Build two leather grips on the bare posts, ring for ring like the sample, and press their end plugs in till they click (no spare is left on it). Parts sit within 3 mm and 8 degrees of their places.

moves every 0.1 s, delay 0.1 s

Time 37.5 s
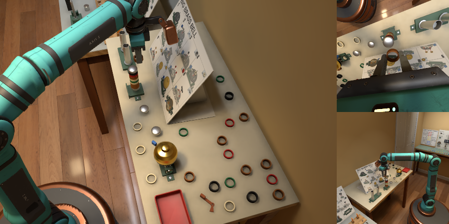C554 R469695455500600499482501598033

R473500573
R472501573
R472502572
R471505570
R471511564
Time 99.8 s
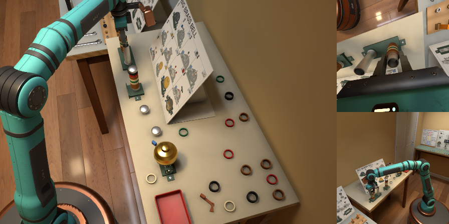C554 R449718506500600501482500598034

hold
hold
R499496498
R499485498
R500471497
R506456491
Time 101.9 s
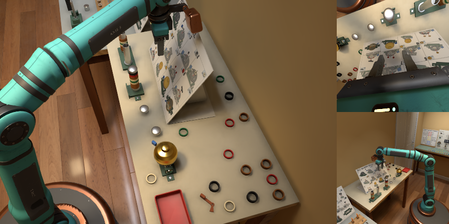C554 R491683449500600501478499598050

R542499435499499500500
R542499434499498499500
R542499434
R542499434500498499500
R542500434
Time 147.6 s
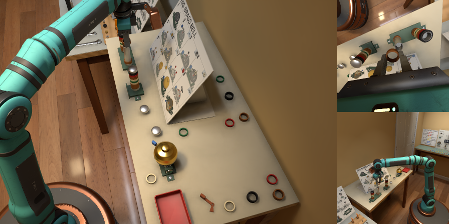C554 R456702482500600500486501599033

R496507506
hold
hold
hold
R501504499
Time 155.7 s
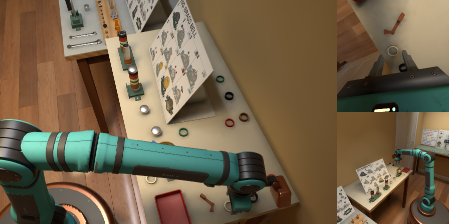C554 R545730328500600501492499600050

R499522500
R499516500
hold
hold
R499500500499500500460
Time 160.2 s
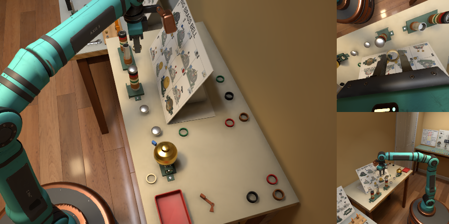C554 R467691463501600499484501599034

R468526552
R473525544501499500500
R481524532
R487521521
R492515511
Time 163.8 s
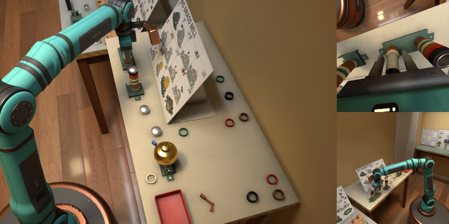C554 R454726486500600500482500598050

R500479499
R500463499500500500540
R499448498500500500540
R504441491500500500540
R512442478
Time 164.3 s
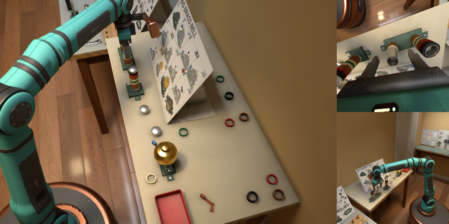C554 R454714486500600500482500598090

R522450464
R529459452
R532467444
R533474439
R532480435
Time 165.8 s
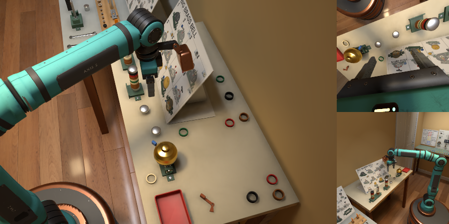C554 R482692416500600501482499598098

R519500428
R522505431
R528513436
R535525451
R540538472
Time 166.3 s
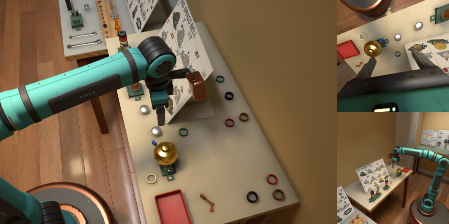C554 R490694389500600501482499598098

R542549493
R541555510
R538558518
R533558520
R526554517
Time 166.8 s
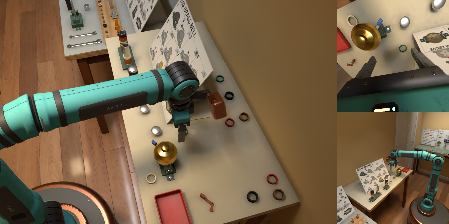C554 R506714387499600500482500598098

R517546512
R509533506
R504518503
hold
hold
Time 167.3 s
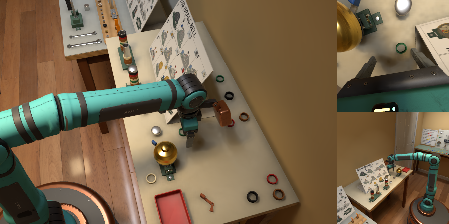C554 R513729391500600500482500598098

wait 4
R498499500
hold
hold
R499508500
R499517500
R499523500
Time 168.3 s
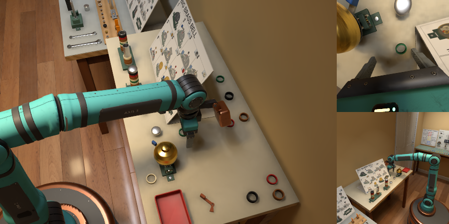C554 R512730391500600500482500598098

R499523500
R499516500
hold
hold
R499500500500500500460
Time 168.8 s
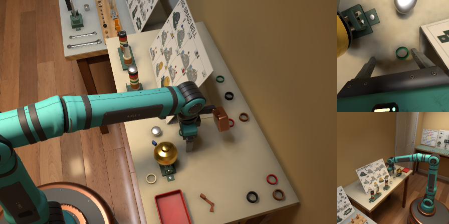C554 R513738391500600500482500598098

R499499500500500500460
R499499500500500500460
R499499500500500500460
R499499500500500500460
R499499500500500500465
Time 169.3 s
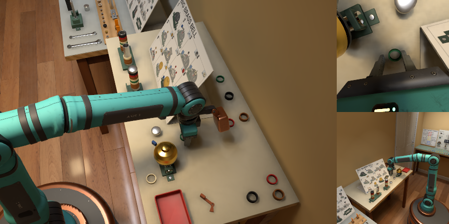C554 R513738392500600500482500598035

R499497499
R496487499
R492473499
R483457498
R475446497
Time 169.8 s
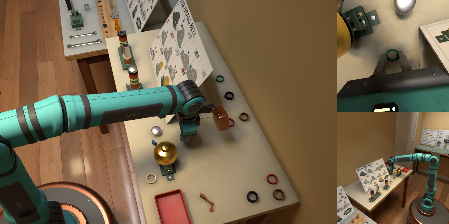C554 R512735391500600500482500598033

R467440496
R462438496
R459438496
R458439497
R456442502
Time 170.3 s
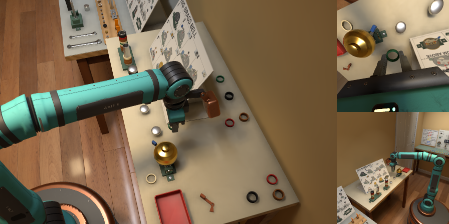C554 R500713390500600500482500598033

R454445510
R452455523
R452465536
R454479547
R456488555
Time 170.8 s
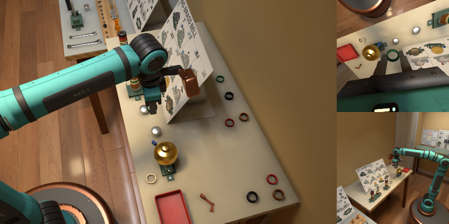C554 R482693396501600500482500598033

R459496560
R461500563
R465503565
R470505567
R475507569
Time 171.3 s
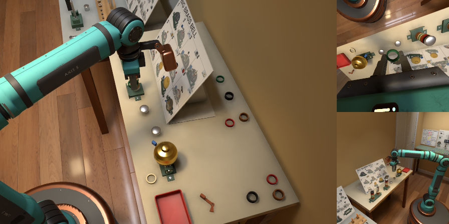C554 R467690419500600499482501598033

R479509571
R484511572
R487512572
R488513572
R489514572
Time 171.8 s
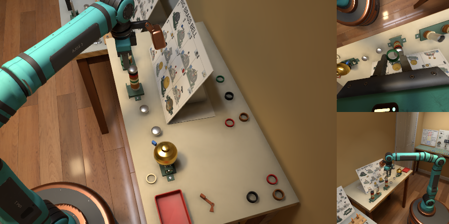C554 R459694447500600499482501598033

R489514572
R490515570
R491515562
R492516552
R494517538
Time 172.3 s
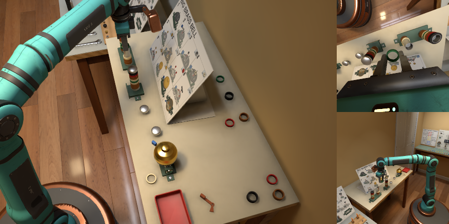C554 R455699475500600499482501598033

R496517526
R497513514
hold
hold
hold
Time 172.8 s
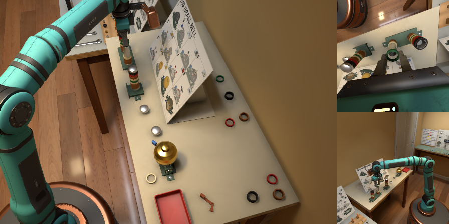C554 R454706486500600500482500598033

hold
hold
hold
R501498498
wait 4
R500504498
R500510498
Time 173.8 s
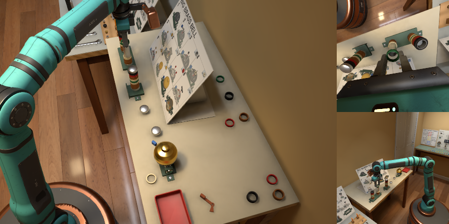C554 R454706486500600500482500598033

R500515498
R500518499
R500525499
R500533499
R500535499
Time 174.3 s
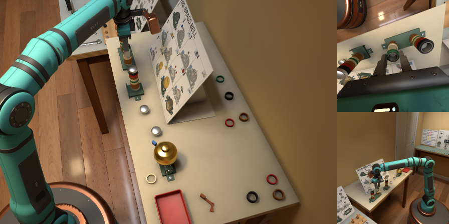C554 R454713486500600500482500598033

R499530498
R499519498
hold
hold
hold
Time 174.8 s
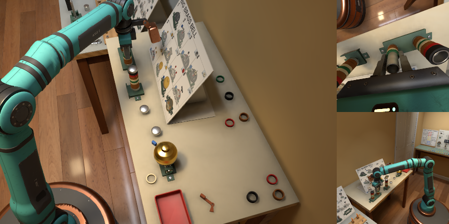C554 R454723486500600500482500598033

R500499499
hold
R500499499500500500517
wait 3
R500491498
R500478498
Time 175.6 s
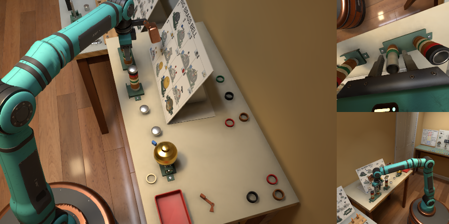C554 R454723486500600500482500598050

R500461498
R500446497
R502442486
R505447469
R508459450
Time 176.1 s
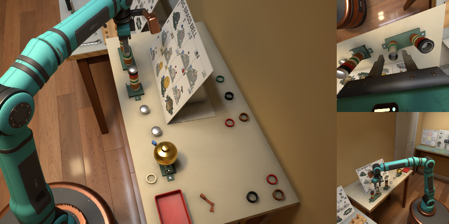C554 R454709485500600500482500598050

R509473436
R509484428
R509492425
R508496424
R507498423
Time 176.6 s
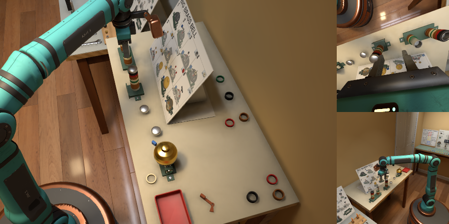C554 R458698462500600500482500598050

R507499423
R507499423
R507499423
R507500423
R509501423500499497500
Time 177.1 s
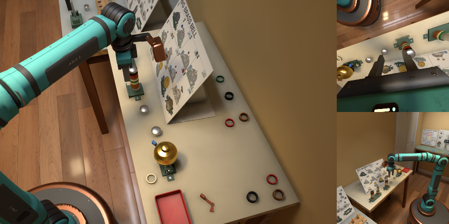C554 R460698432499600501482499598050

R511504424501497494500
R514508425502495490500
R517513427502493487500
R521518429503491484500
R524522432504490483500
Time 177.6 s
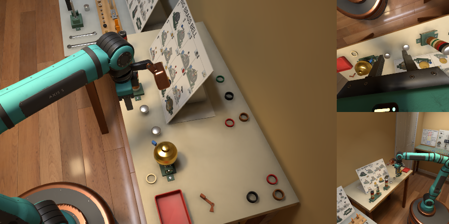C554 R465701402507600503478499598050

R526525433505490482500
R527526434505490482500
R527526436505491482500
R526526438505491483500
R524528441506491483500
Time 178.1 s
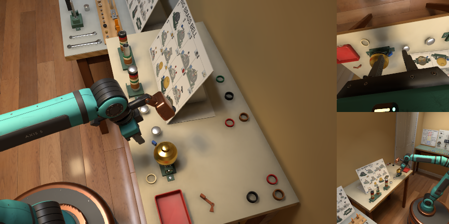C554 R474710376528595512465498594050

R523532443506492484500
R520535449505493486500
R516535462504495489500
R510529476502496492500
R505519488
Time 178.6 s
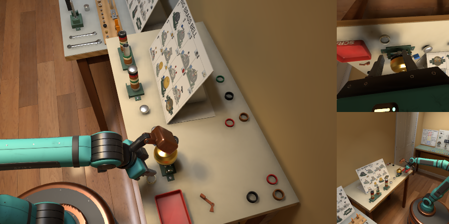C554 R483723355544587524454499589050

hold
R501502498500500499500
R500500499
hold
hold
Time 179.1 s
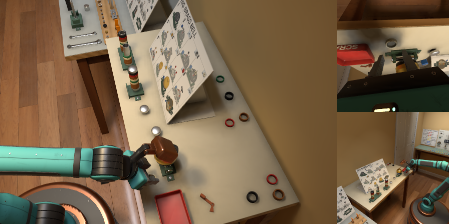C554 R484728352547585525453500588050

R500506500
R500515500
R500522500
R499524499
R499518499
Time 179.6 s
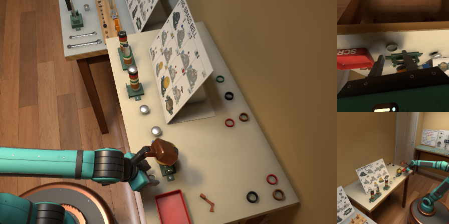C554 R484733352547585525453500588050

hold
hold
R500500500500500500460
R500500500500500500460
R500499500500500500460
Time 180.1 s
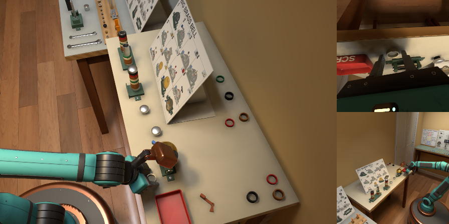C554 R484737352547585525453500588036

R499499499500500500490
R499498499500500500490
R498489501500500500490
R497475503500501500500
R493456507500502500500
R488442511500503500500
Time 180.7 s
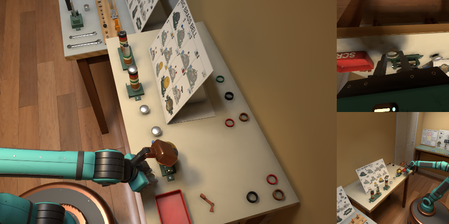C554 R484733353547585525453500588033

R483432516500503500500
R481429520500503500500
R479432527501503500500
R479438536501504500500
R481452546501504500500
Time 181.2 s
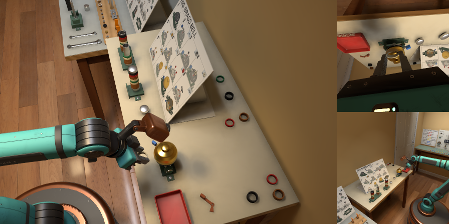C554 R477707360548585523457500590033

R483465553501504500500
R486478558501503500500
R487488562501503500500
R489495566501503500500
R489499570500504500500
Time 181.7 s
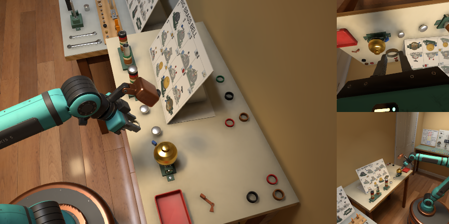C554 R471695382549585520462500593033

R488500574500504500500
R488500576500504501500
R487501577501504501500
R487501577501504501500
R487501577501504500500
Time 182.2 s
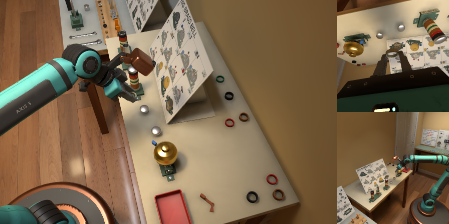C554 R467695410550585516468501595033

R487500577501504500500
R487500577501504500500
R487500576500504500500
R487501576500504500500
R487500576500504500500
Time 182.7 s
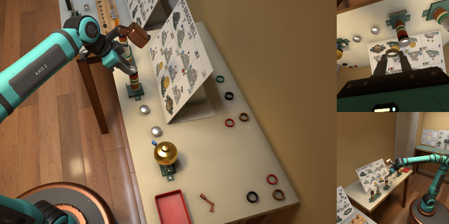C554 R463695441552585514474500597033

R487501576501504500500
R487502575501504501500
R487505574501504500500
R487511568500503500500
R487518560500503500500
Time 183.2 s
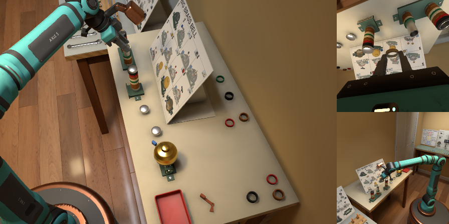C554 R459696471552585511480500598033

R490523543
R494523526
R497516512
hold
R499502500
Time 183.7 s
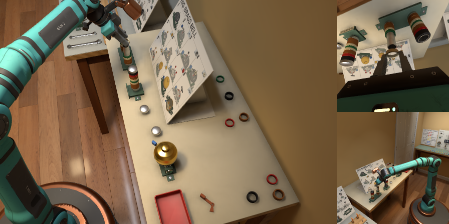C554 R456704486552585509482500598033

hold
hold
R500500499
R500504499
R499509499
R499512498
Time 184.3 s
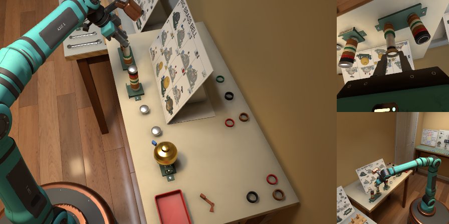C554 R456705486552585510482500598033

R499515498
R500521499
R500528499
R500530499
R500526499
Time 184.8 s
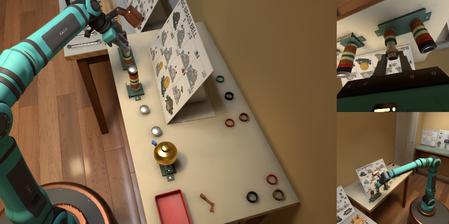C554 R455714486552585509482500598033

R499516498
hold
R499502498
hold
hold
R500499499500500500517
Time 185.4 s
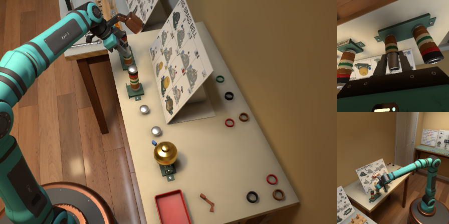C554 R455720486552585510482500598033

hold
hold
hold
R500491498
R500479498
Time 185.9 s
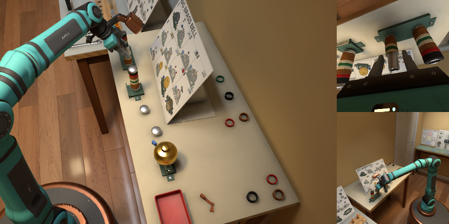C554 R455720486552585510482500598050

R501463495500501500518
R502451491500502501500
R505450477500505502500
R510458458500508503500
R515470440500510504500
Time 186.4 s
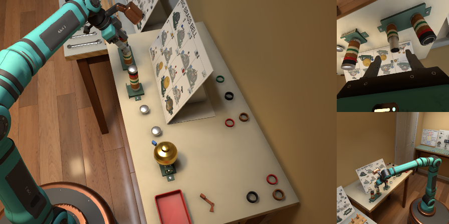C554 R456707484552585509484500599068

R520479430500512504500
R524486427500513505500
R528490428499514505500
R533493430499514505500
R538495433499514505500
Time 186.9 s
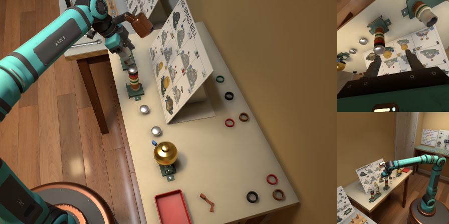C554 R465698456546589500501499600068

R543497436500515505500
R546498438500516506500
R548499439501516506500
R549500440501516506500
R550500441501516505500
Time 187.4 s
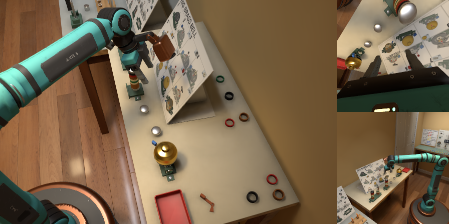C554 R482697431538592492522499598068

R550500441501517505500
R550500441501517505500
R550500441501517506500
R550500442502517506500
R550500442502518505500
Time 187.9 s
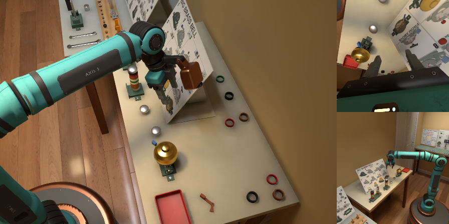C554 R501698408528595487543499590068

R550500442503518505500
R550500442503518505500
R550500442503517505500
R550500443503517505500
R551502444503517504500
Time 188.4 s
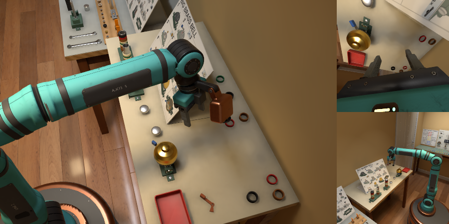C554 R520698385517598487563500577068

R552505446504517504500
R554509448504516504500
R555514451504516504500
R557518454504516503500
R558522457504516503500
